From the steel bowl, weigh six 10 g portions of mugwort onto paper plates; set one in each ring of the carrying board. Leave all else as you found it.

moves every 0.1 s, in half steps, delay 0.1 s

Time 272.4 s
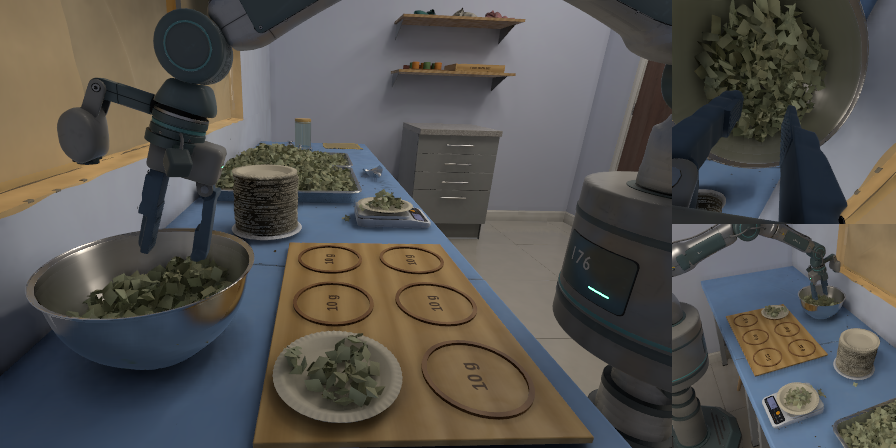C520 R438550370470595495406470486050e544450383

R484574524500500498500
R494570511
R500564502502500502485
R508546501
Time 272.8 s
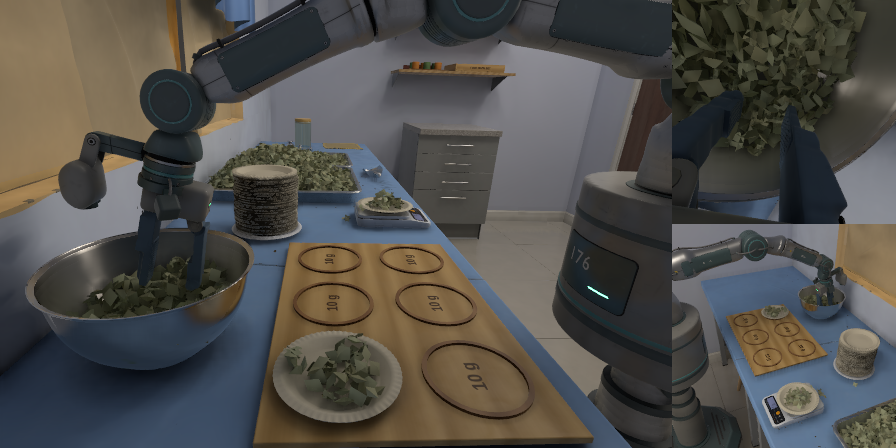C520 R433565375474596496405473486050e539469386

R512526500500500502471
R514516502
R514514502500500500487
R514512502
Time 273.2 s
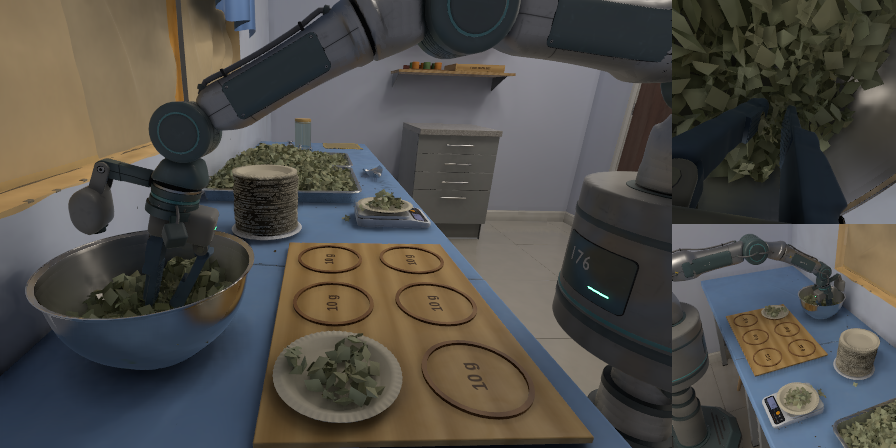C520 R434573375473596496405473486021e539471386

R512508502
R510504501
hold
hold
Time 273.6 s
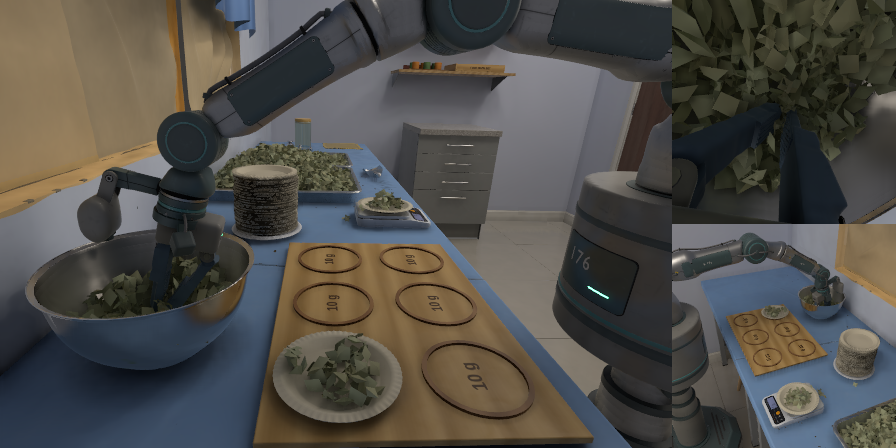C520 R436575375473596496405473486006e539470386

R504492501
R504462501
R502428500500500502500
R497410492498500514500
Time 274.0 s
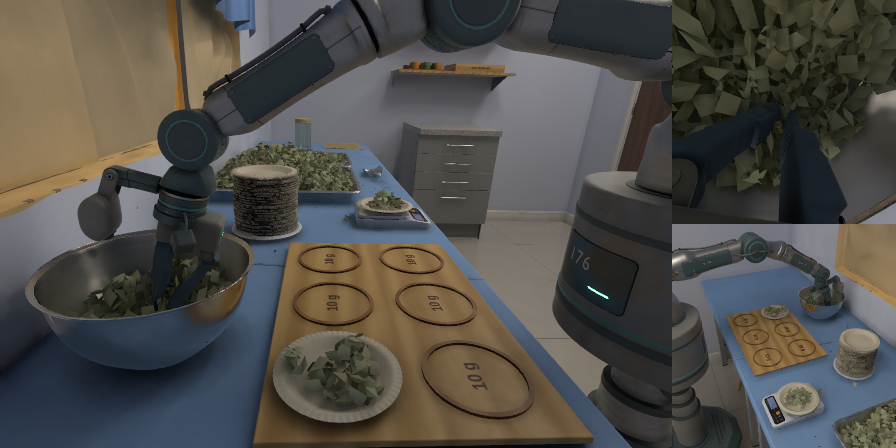C520 R436573376473596496405473486006e539468386

R494420483496500526500
R493436475495500534500
R492448473495500538500
R492452473495500538500
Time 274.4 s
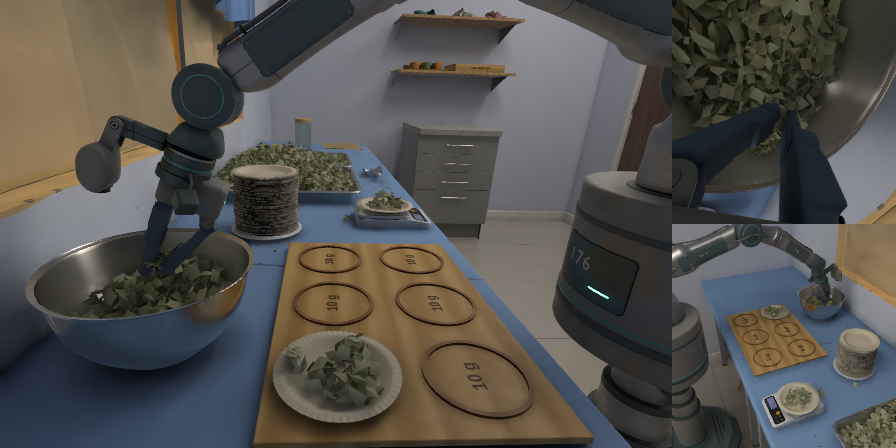C520 R435558373459591494410458487006e544450385

R494454473495500538500
R495460477496500532500
R498468486497500524500
R495472493499502520500
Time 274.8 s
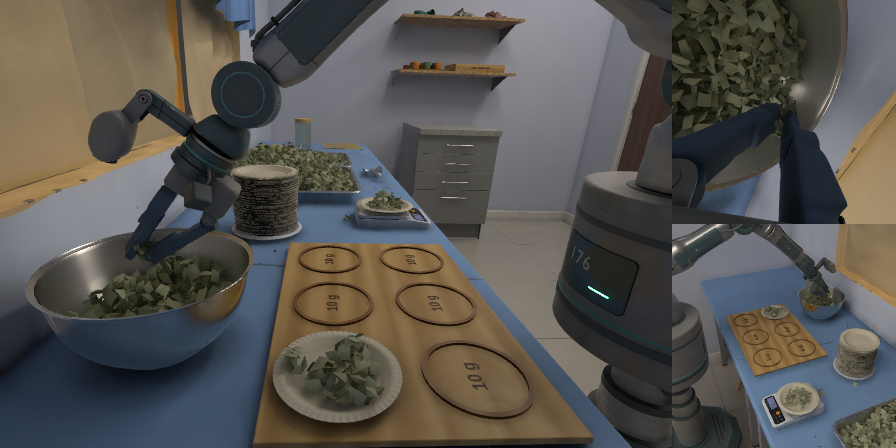C520 R434549367438578491423437489006e548440383

R496472487497500522500
R497466477494498527500
R497460475494498531500
R500470486495500522500
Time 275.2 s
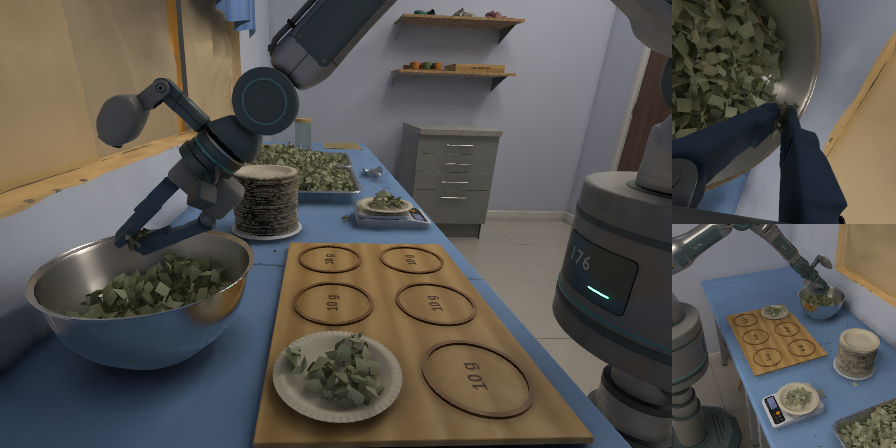C520 R432544364426567490434425490006e550437381

R501486494499500510500
hold
hold
hold
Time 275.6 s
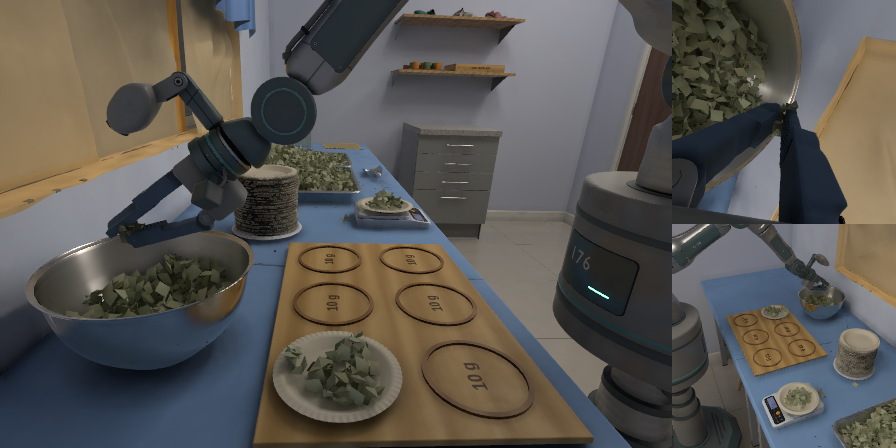C520 R432540362420559488442419491006e551435381

hold
hold
hold
hold
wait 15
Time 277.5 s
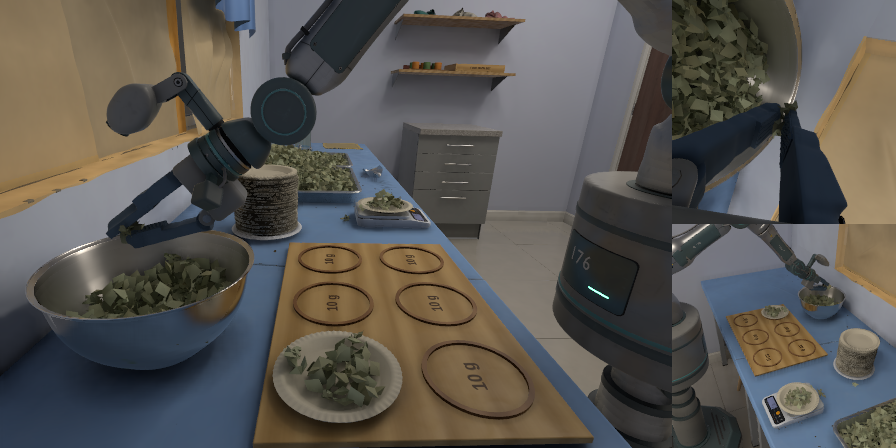C520 R432540362420559488442419491006e551435381

hold
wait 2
R504494515500502500500
R506490531500504500500
R509482554500508500500
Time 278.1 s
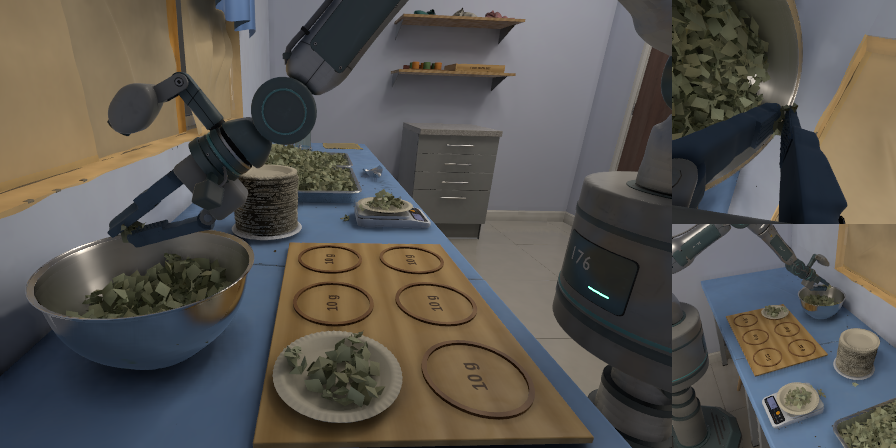C520 R432540364420559489442419492006e551435381

R511478572500510500500
R515474594500514500500
R520472608500514500500
R524470616500516500500
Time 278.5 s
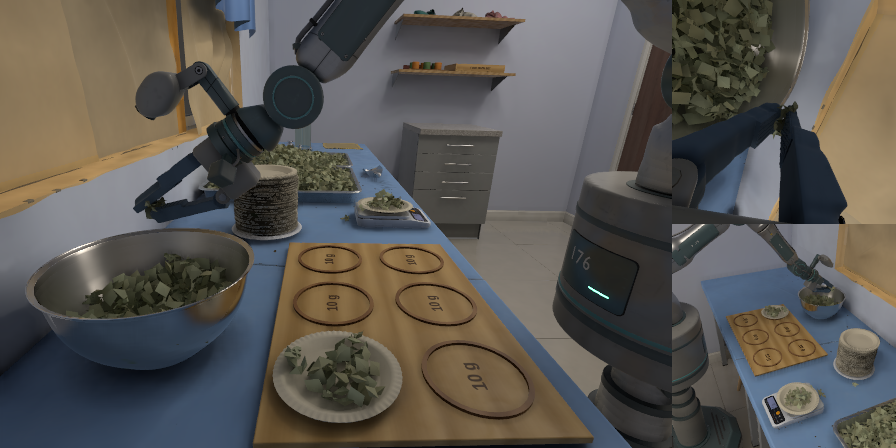C520 R434536379419559495441419496006e553431387

R527468615500516500500
R532468613500518500500
R535468612502518500500
R538468611502516500500
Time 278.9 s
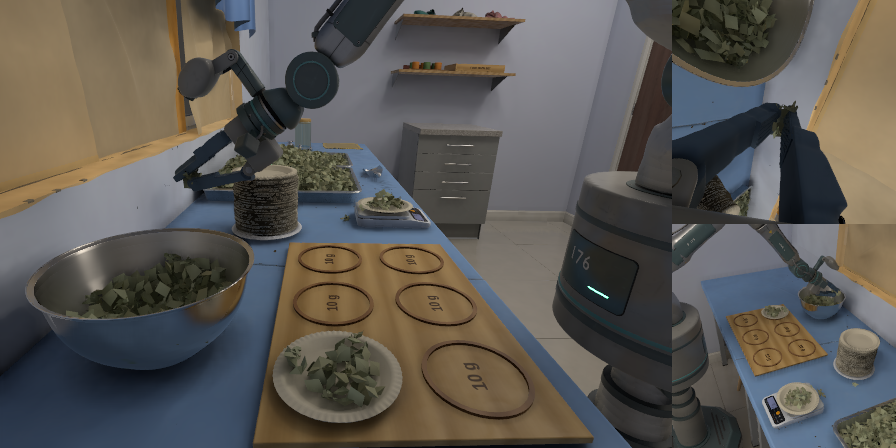C520 R440530402419559503441419503006e557424396

R539468610500516500500
R544468608500518500500
R547466607500518500500
R552468603502518500500
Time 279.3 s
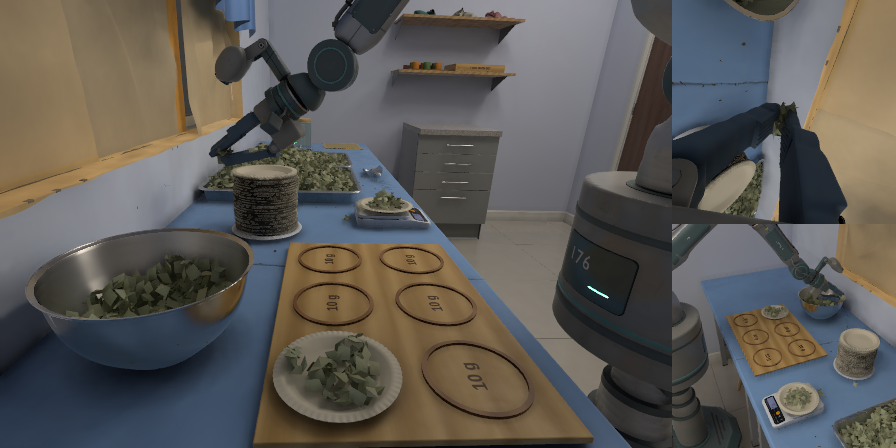C520 R447524424420559512442419510006e563418405

R553468604502518500500
R558470602502518500500
R562474602500518500500
R564486599500518500500
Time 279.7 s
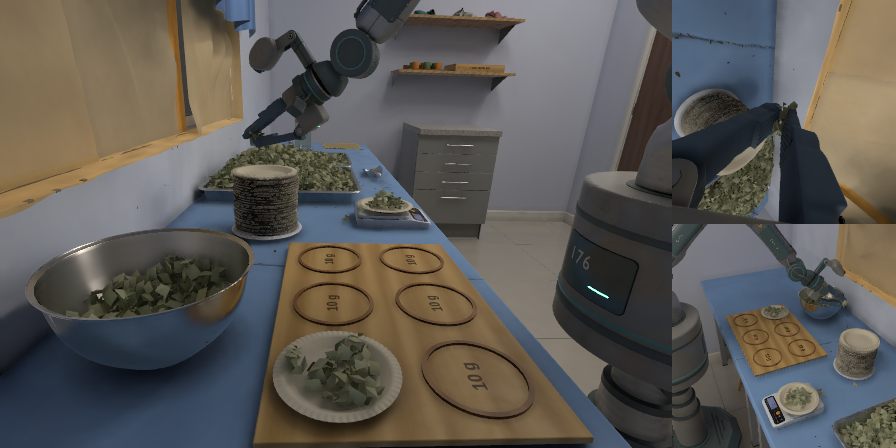C520 R458519445422559522444419516006e570412412

R567500597500518500500
R570516595502518499500
R572528591502520499500
R576538586502520499500
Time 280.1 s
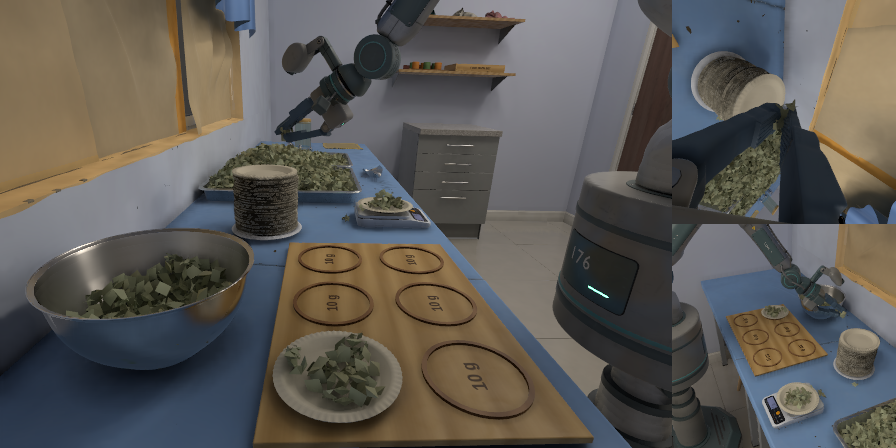C520 R471520464425559531446419523006e576409420

R576540582500518500500
R579542580500518500500
R581542577500518500500
R584544572502518499500
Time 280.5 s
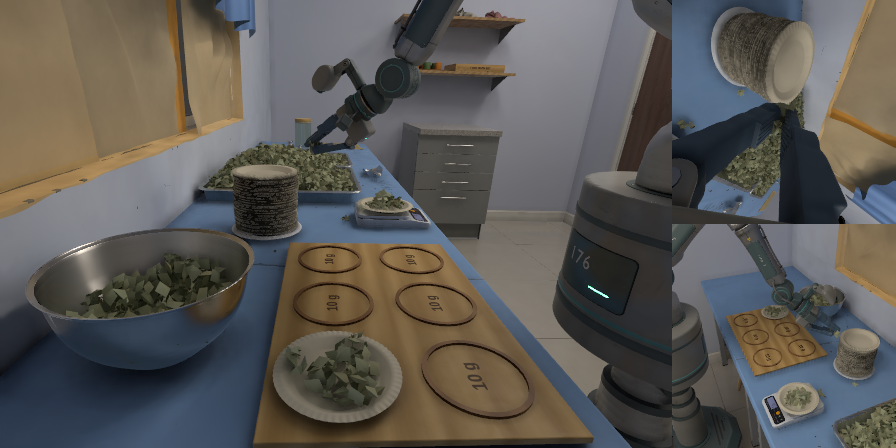C520 R486529481429559540449419529006e578412428

R586544570502518499500
R586544568502520499500
R588544566500520500500
R592546562500518500500
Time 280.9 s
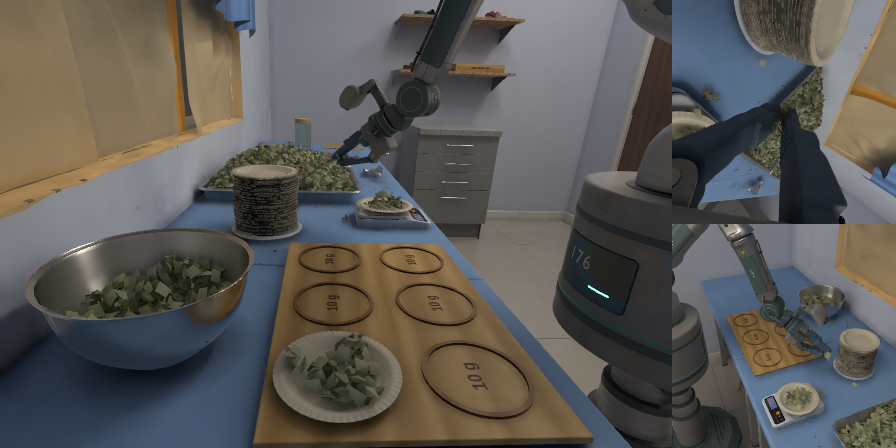C520 R502538495435559548453419535006e579415437

R594544558500518500500
R596546556502520499500
R593546551501520499500
R578554539501516499500
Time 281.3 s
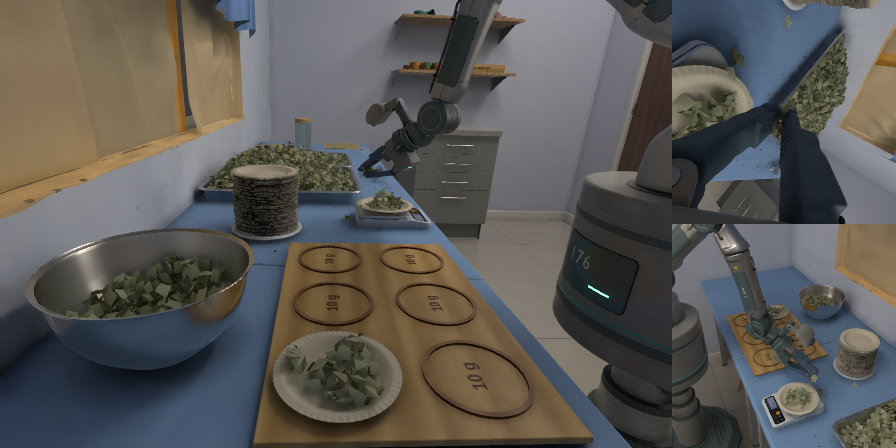C520 R521548508442559556458419541006e582420448

R558556524499510499500
R533540506488506489500
R518516495478502480516
R507490493472500475500
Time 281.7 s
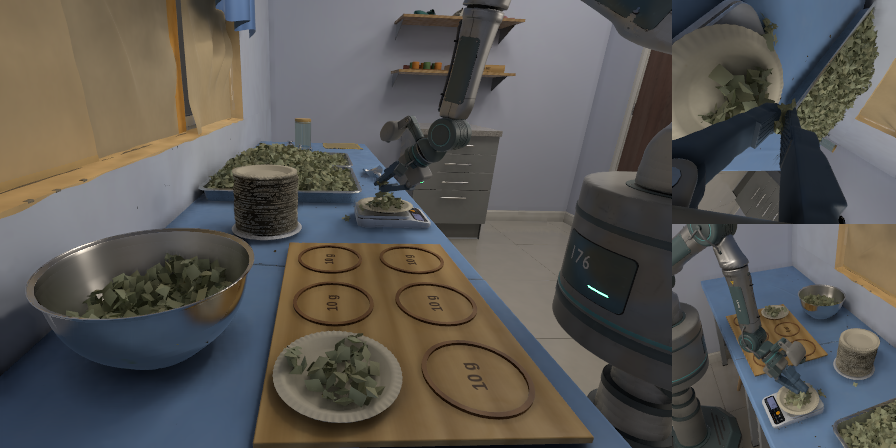C520 R530558512448564557457423547006e583426455

R501480499470500473532
R495478506469500472500
R489484509469500472534
R485490514470500473500
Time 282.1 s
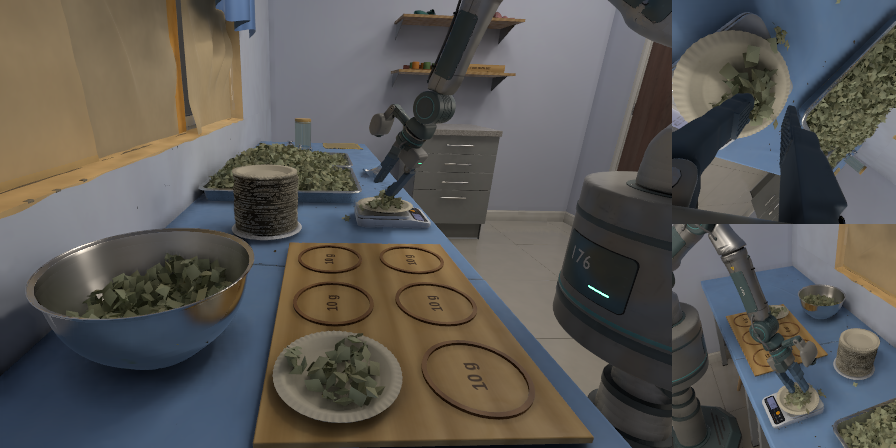C520 R530555512462583541444444561043e587420452

R485498516472500475520
R491500510481500483500
hold
hold
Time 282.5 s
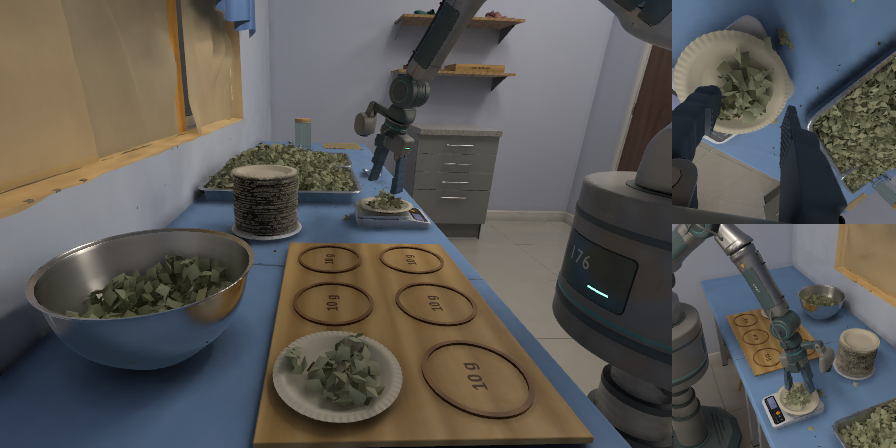C520 R527555516475593527437463569072e586422453

hold
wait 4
R503496497
R501496496
hold
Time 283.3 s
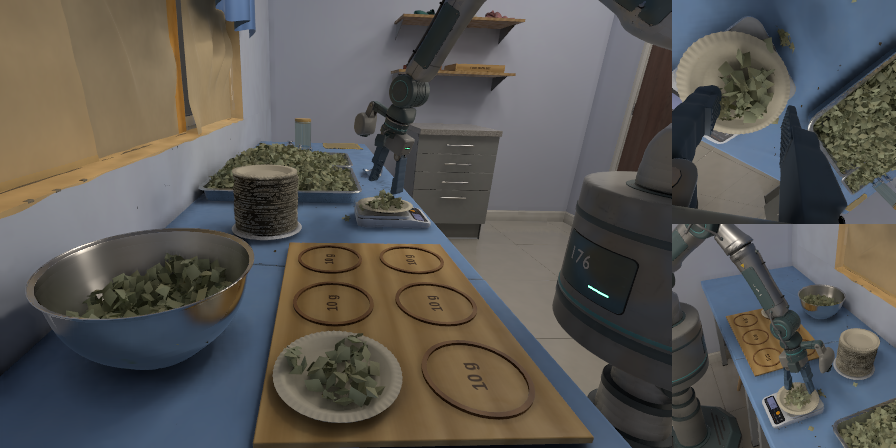C520 R528555515475593527437463569072e586422453

hold
hold
R517494472500498500500
R532492443499496499500
R544496421499496499500
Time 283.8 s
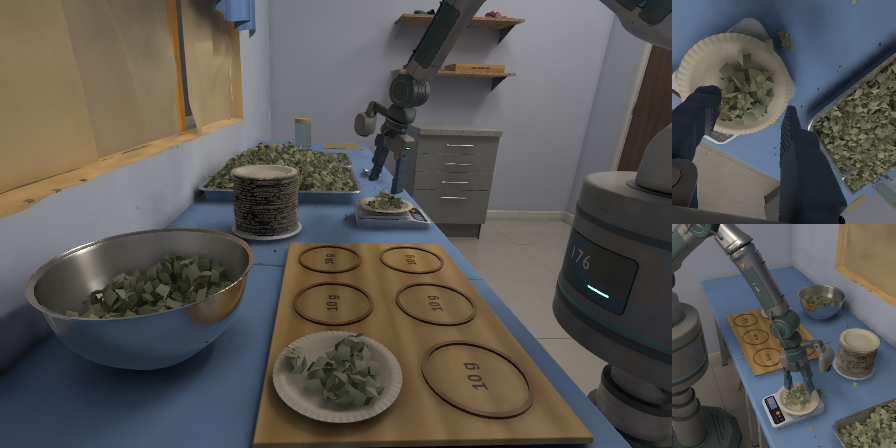C520 R528555514475593527437463568072e586421452

R546504420497496497500
R548512422497496497500
R545512427497496497500
R532506450
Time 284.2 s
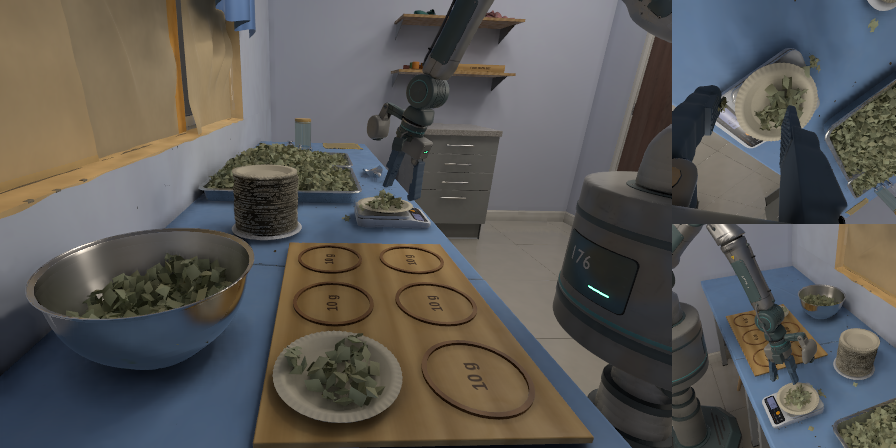C520 R537556498475593525435465567072e588415447

R514502477
hold
R501498499499500499500
R501496499
